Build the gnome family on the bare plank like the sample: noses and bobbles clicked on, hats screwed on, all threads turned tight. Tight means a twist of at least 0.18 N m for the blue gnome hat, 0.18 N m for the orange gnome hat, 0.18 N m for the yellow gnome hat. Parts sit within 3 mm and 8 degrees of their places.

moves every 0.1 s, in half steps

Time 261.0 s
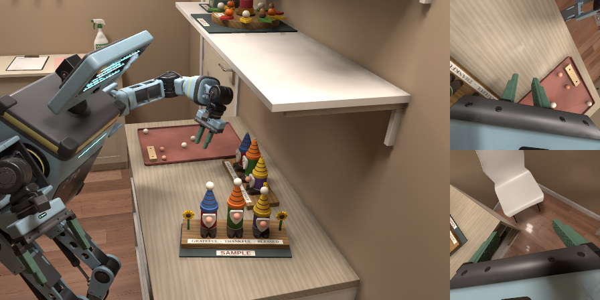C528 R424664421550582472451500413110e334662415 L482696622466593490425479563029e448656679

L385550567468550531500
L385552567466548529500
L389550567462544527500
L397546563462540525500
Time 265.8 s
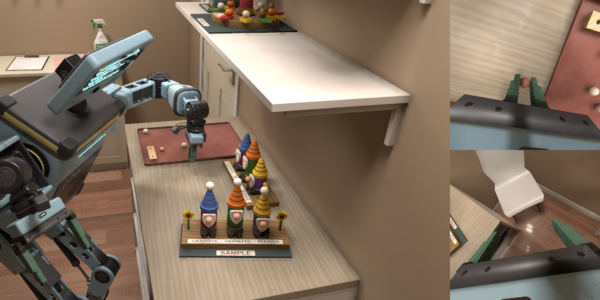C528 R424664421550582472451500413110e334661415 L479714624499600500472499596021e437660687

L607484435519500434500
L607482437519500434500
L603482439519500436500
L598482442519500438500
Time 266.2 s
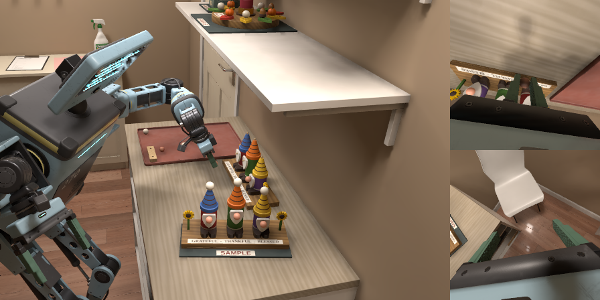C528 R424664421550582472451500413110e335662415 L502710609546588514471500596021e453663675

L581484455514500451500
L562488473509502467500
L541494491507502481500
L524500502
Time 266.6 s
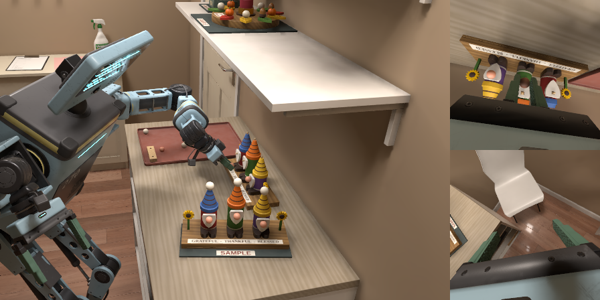C528 R424664421550582472451500413110e335662415 L516706602568571520472500596021e460665666

L514502505
L508502503
hold
hold
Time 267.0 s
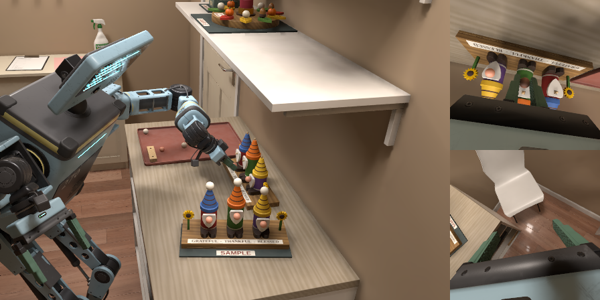C528 R424664421550582472451500413110e335662415 L518707603568571520472500596021e460665666

hold
L500496502
L502490506500500498500
L503484508
L503484508
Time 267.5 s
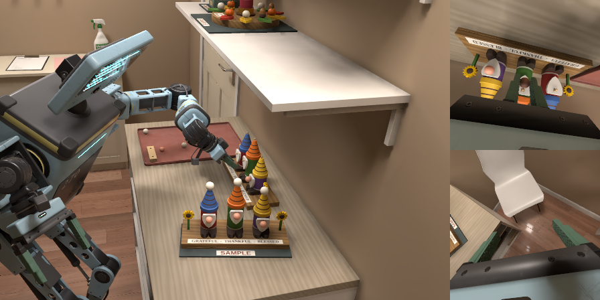C528 R424664421550582472451500413110e335662415 L519705604568570520472500596021e460664667

L504490506
L508496503
L512498503
L516498505
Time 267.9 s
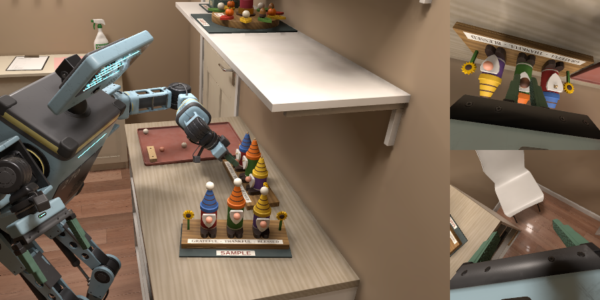C528 R424664421550582472451500413110e335662415 L520703605568570520472500596021e459664667

L516500505
L516500505
L516500505
L514500505
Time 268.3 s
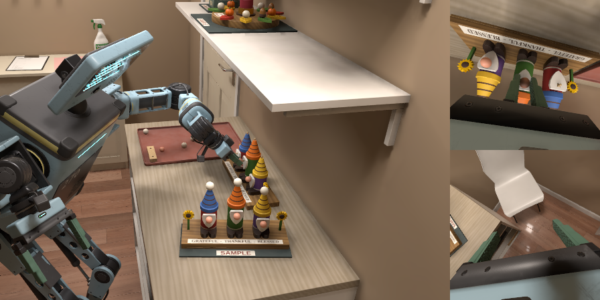C528 R424664421550582472451500413110e335662415 L524703606568570520472500596021e459664667

L512500503
L508500501
hold
hold
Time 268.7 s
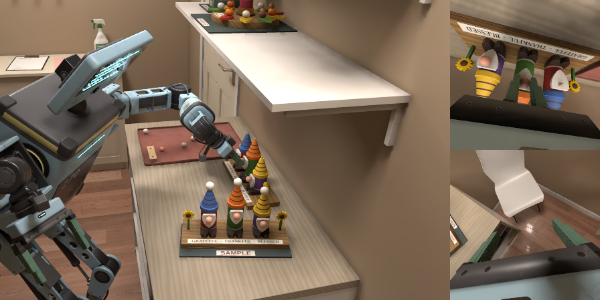C528 R424664421550582472451500413110e335662415 L525703606568570520472500596021e460664667

hold
hold
hold
hold
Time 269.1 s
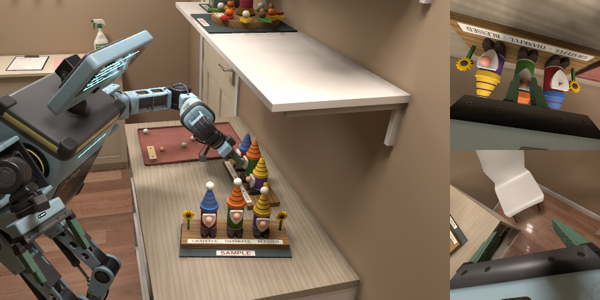C528 R424664421550582472451500413110e335662415 L525703606568570520472500596021e460664667

L500500500500500500500
hold
hold
hold
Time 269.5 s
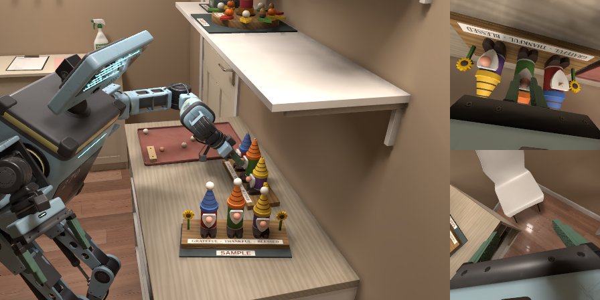C528 R424664421550582472451500413110e335662415 L525703606568571520472500596021e460664667

L502500500500500500510
hold
hold
hold
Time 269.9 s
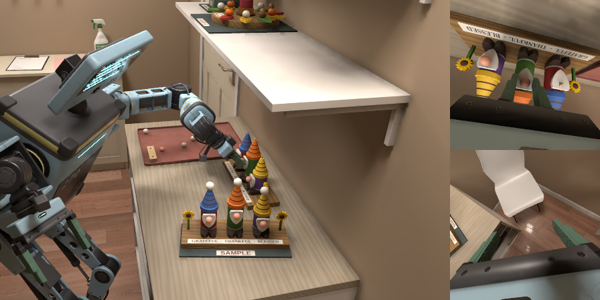C528 R424664421550582472451500413110e335662415 L526703606568571520472500596031e460664667

hold
hold
L500490502498496498500
L502474504494492500500
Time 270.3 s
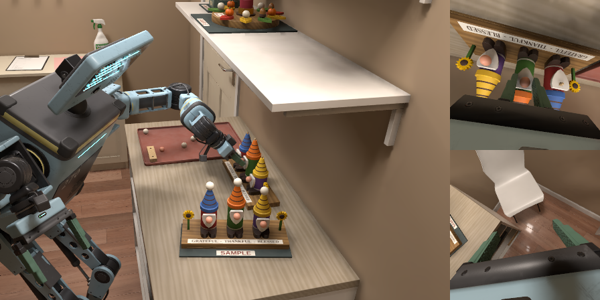C528 R424664421550582472451500413110e335662415 L526702606568570520471501596031e460663667

L506450504480480504500
L508430501466466505540
L508420501454450508540
L508428501447436512540
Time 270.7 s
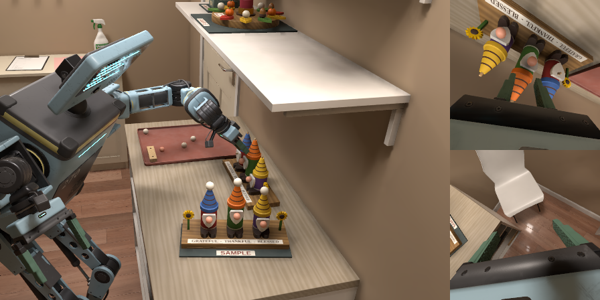C528 R424664421550582472451500413110e335662415 L527688607560578518448521583046e461659665

L510450501445430512540
L510472501447426514540
L510494503453424516535
L508510503457422516500
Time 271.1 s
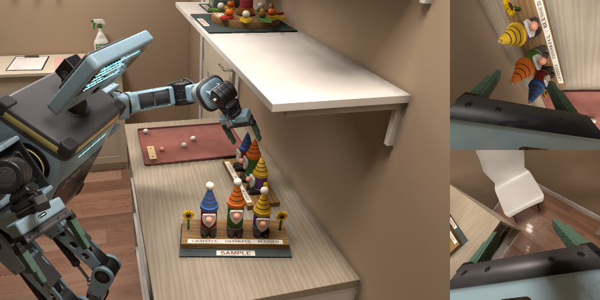C528 R424664421550582472451500413110e335662415 L529681607542590513412537530104e465658659

L508524501465426515500e509506485
L506528502471436514500e509508485
L504524502481454510500
L502520500491474507500
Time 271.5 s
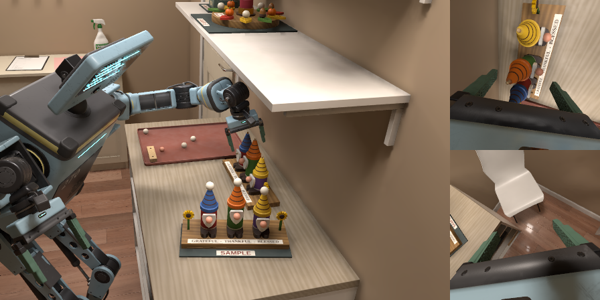C528 R424664421550582472451500413110e335662415 L530686608527596508406528478110e467660656

L502512500496488502500
L502502500498496500500
hold
hold
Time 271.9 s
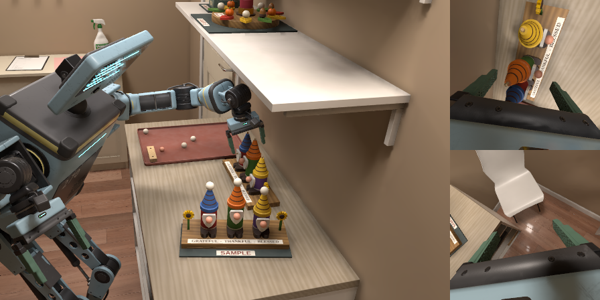C528 R424664421550582472451500413110e335662415 L531688608525597507408526472110e467661656

L498502500
L498508500
L502518502
L506528504
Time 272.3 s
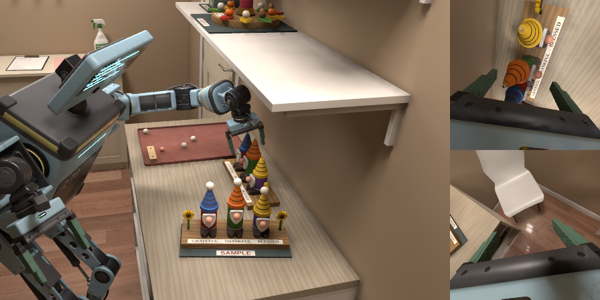C528 R424664421550582472451500413110e335662415 L531690608525597507407526472110e467662656

L510536503
L510540503
L508536503
L506528504
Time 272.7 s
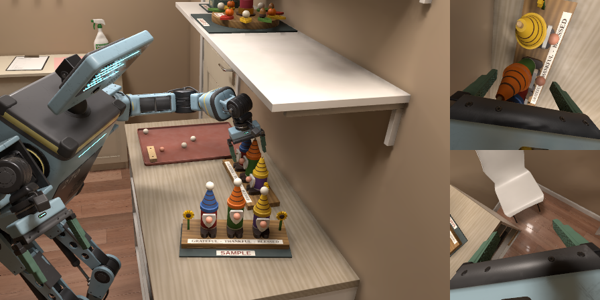C528 R424664421550582472451500413110e335662415 L533698609524597507407526472110e466665656

L504514500
L502506500
hold
L500502500
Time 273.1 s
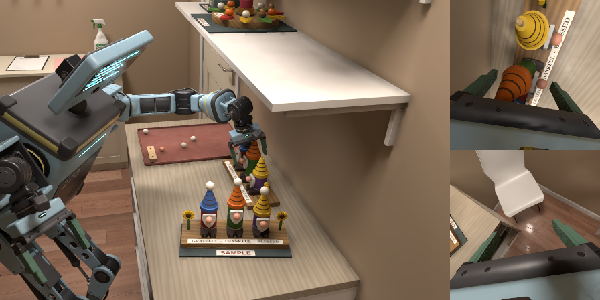C528 R424664421550582472451500413110e335662415 L533700609525597507407526472110e466666656

L500500500500500500460
L500500500
hold
hold
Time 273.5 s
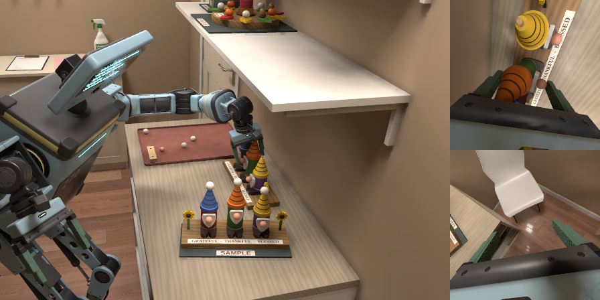C528 R424664421550582472451500413110e335662415 L533700609524597507407526472089e466666656

hold
hold
hold
hold
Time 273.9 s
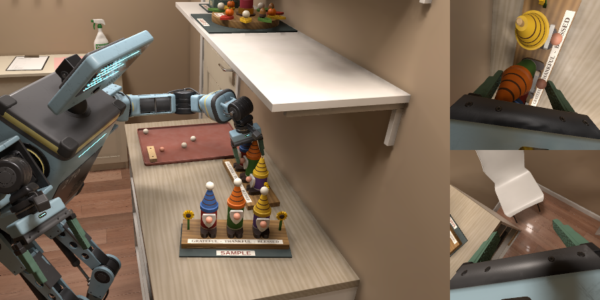C528 R424664421550582472451500413110e335662415 L533700609524597507407525472089e466666656

hold
hold
hold
hold
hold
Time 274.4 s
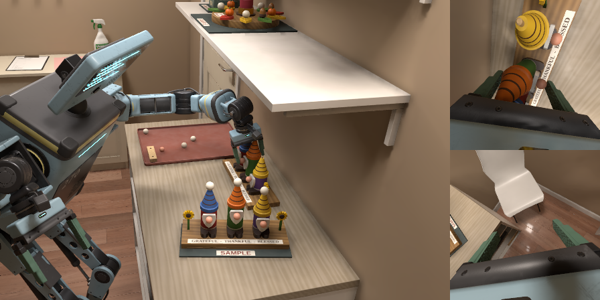C528 R424664421550582472451500413110e335662415 L533700609524597507407525472089e466666656

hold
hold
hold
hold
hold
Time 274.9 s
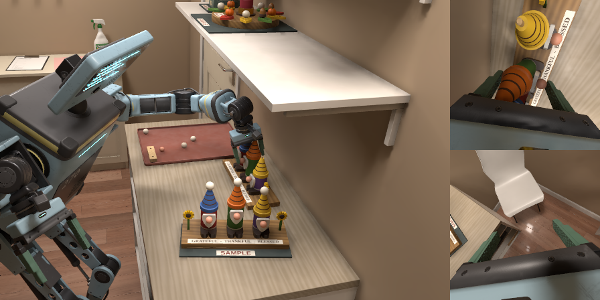C528 R424664421550582472451500413110e335662415 L533700609524597507407525472089e466666656

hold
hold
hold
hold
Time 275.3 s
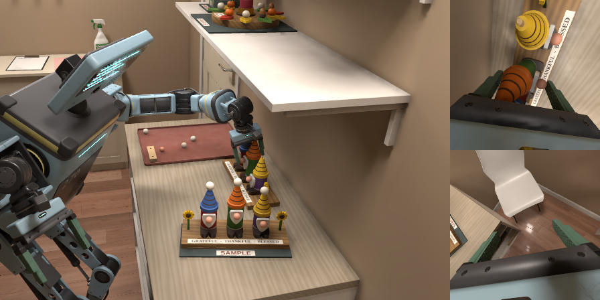C528 R424664421550582472451500413110e335662415 L533700609524597507407525472089e466666656

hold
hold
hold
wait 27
L500500500500500500519
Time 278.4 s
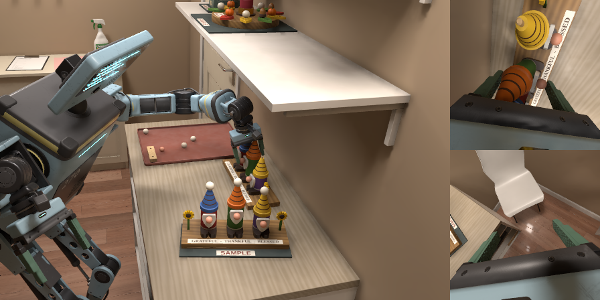C528 R424664421550582472451500413110e335662415 L533700609524597507407525472088e466666656

hold
hold
L500500500
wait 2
L500486502
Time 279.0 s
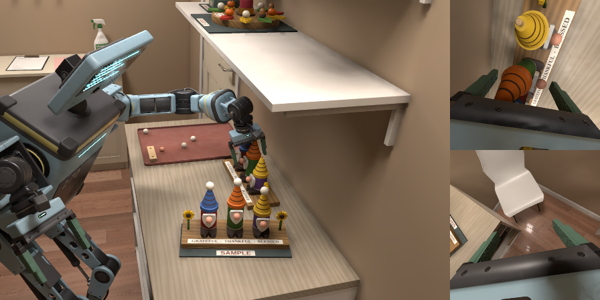C528 R424664421550582472451500413110e335662415 L533700609524597507407525472108e466666656

L498474506
L494466527500506504500
L490466555501516512500
L487478589501526518500
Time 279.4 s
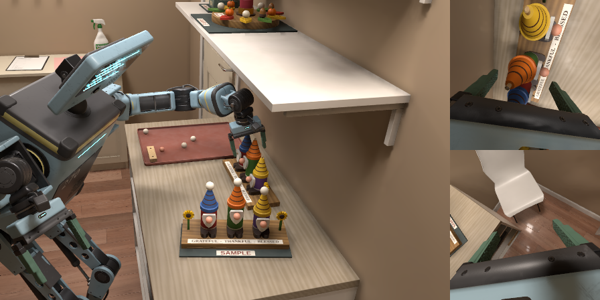C528 R424664421550582472451500413110e335662415 L532693615521598506405522478108e465663659

L481496616500532522500
L476506628496536526500
L470510627494540527460
L453512610494542527460
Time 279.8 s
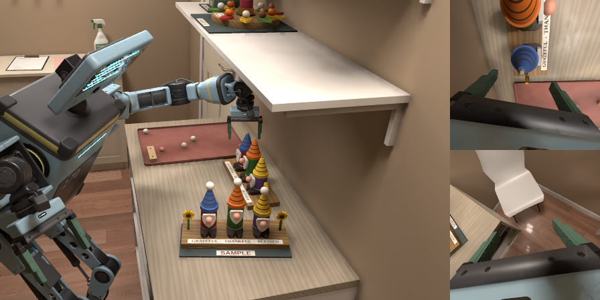C528 R424664421550582472451500413110e335662415 L527694642504600501400504504102e457661670

L429514588492544529460
L400516556486548529460
L374520534482552532464
L361528521478552532500
